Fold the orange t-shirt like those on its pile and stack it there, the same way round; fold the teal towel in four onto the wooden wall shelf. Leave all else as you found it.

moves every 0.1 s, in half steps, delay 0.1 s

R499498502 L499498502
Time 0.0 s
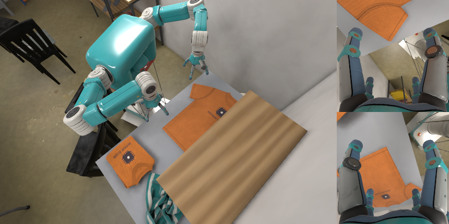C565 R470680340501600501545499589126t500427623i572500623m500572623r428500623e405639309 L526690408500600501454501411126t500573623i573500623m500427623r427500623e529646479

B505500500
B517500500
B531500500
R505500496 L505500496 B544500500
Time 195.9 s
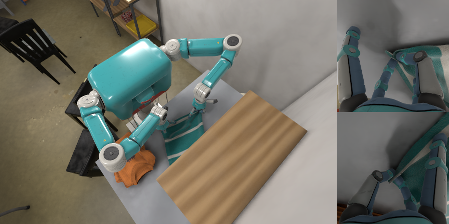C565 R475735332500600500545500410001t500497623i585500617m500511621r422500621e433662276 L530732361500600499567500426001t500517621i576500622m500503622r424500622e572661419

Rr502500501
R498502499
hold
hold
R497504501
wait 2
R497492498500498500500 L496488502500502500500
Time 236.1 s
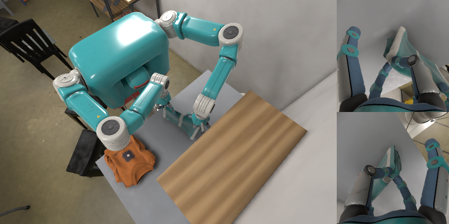C565 R480695351500600500565500576004t500490620i575500622m500507619r415500618e445628291 L525695324500600500434500424002t500507621i575500622m500491621r425500621e555621386

R483466472499474502500 L507466514499474502500
R483470472499474502500 L504470515499474502500
R486472471499474502500 L502472516497474501500
R487474472497474501500 L502474516497474501500
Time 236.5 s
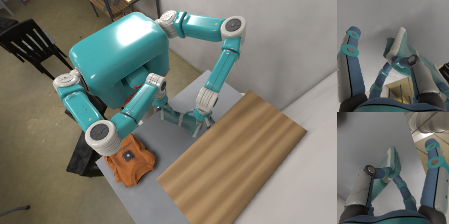C565 R477688345499600500550501587004t500490620i575500622m500507619r415500618e439624286 L526688327499600499450499413002t500507621i575500622m500491621r425500621e556616390

R487476472497474501500 L502474516497474501500
R489476470496474502500 L500474517497474501500
R491474470496474502500 L498474518497474501500
R493472471497474501500 L498474518497474501500
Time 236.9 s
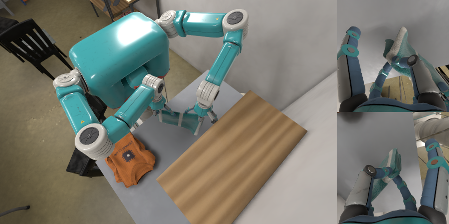C565 R474684338499600497532503595004t500490620i575500622m500507619r415500618e434621282 L526683330499600496468496405002t500507621i575500622m500491621r425500622e558613394

R492472473497474501500 L498472518497474501500
R493470471496474499500 L496470519497474501500
R495470472496474499500 L495470518497474501500
R496468473496474502500 L494468520497474501500
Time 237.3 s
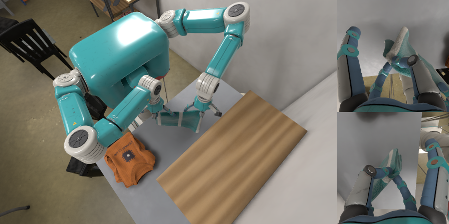C565 R473677331500600494511506599004t500490620i575500622m500507619r415500618e427617279 L526677334500600494489494401002t500507621i575500622m500491621r425500622e559608400

R497468472496474502500 L492468519496474499500
R499468473496474499500 L492468519496474499500
R499468473494474498500 L489468519496474499500
R501468474494474498500 L489468519497474498500
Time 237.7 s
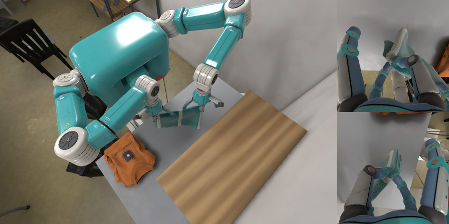C565 R473672326501600492494508599004t500490620i575500622m500507619r415500618e424615277 L525672337501600491506491401002t500507621i575500622m500491621r425500622e559604403

R502468475494474498500 L489466519495474497500e492468519
R502466475494474498500 L488466518494474498500
R504464476494474498500 L486464517494474498500
R506460477492476497500e481474499 L486460517492476497500
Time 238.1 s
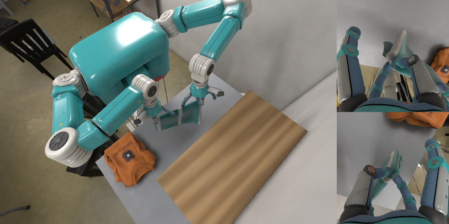C565 R474665320505599488475513596004t500490620i575500622m500507618r415500618e420612276 L523665341505599488525487404002t500507621i575500622m500491621r425500622e558598407

R507454476491476496500e479474498 L486454517492476494500
R507448478492476494500e481478499 L485448514492476494500
R507444478492478494500 L486444510492478494500
R508442481490482493500 L490442508492482494500
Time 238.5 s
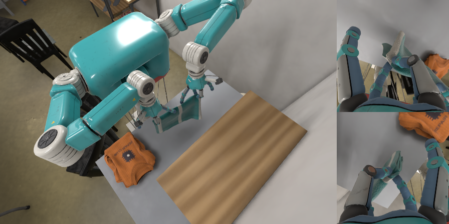C565 R476656314511598483460520589004t500490621i575500622m500507618r415500618e416607276 L520655343511598483540480411002t500507621i575500622m500491621r425500622e555592411

R508440484490484493500 L493442507490486493500
R507442486488486492500 L495440504491488492500
R507442486490490490500 L494440501491488492500
R509444487491492492500 L497444498491490492500
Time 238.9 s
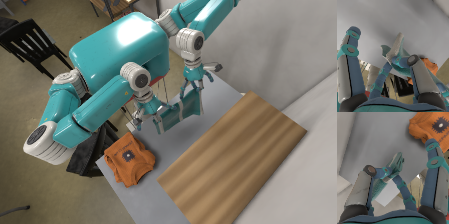C565 R478643310518596477451529582004t500490621i575500622m500506618r415500618e413602277 L519643344519596478548471417002t500507621i575500622m500491621r425500622e552586414

R507446490491494492500t500524482 L500448500491494492500
R504458493492496494500 L501458498492496494500
R502468497493498496500 L501468498495498497500e489484509
R501482498 L500482500e491490506
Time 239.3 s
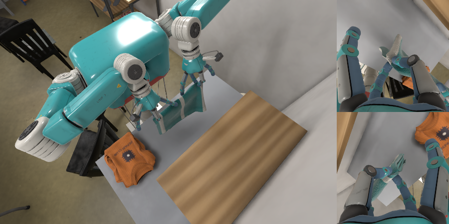C565 R480634308524593473450536579003t500490621i575500622m500506618r415500618e412598278 L519634343524593473550464421002t500507621i575500622m500491621r425500622e549581416

L499492502498500499500e496496502
hold
hold
hold
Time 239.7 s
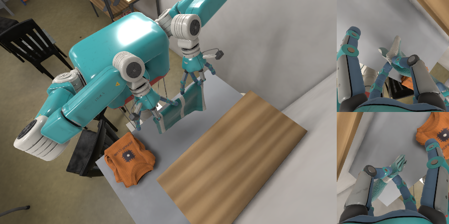C565 R480632307525593472450537578003t500490621i575500622m500506618r415500618e412597279 L519632343525593472550463422002t500507621i575500622m500491621r425500622e548580417

R499498502500498500500
hold
hold
R499492502 L499494502
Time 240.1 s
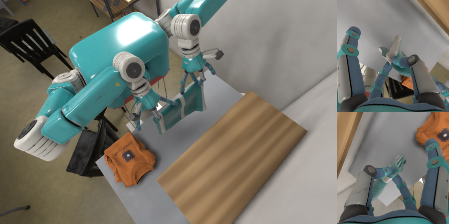C565 R480633307525593472450537578003t500490621i575500622m500506618r415500618e412597279 L519632343525593472550463422002t500507621i575500622m500491621r425500622e548580417

R499482502e504496498 L499484502e511502491
R498470503e508490496 L499468502e516496487
R499460502e509482494 L499458502e515484486
R497450501e509474497 L499450502e511476488
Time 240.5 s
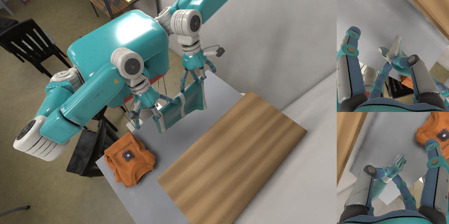C565 R481628308525593472450537578003t500490621i575500622m500506618r415500618e412596278 L519628343525593472550463422002t500507621i575500622m500491621r425500622e550580416

R497442501e508468498 L499442502e510472490
R498446503e507466500 L499446502e507470490
R499452502e506466499 L499452502e506468492
R497456501e504466498 L499456502e504468493
